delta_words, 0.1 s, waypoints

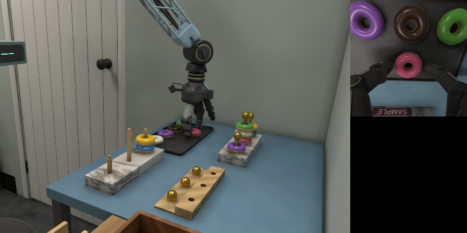R 84 334 989, 2 100 3, 45 -3 89, 60, tips 0 -43 176, 30 124 157, 0 40 178, -30 125 157. Camera 367, 1 28 96, 100 -5 0

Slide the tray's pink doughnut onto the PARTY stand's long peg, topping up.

R down 3 tipaway 0 close 13t500508500i500500500m500493500r500500500
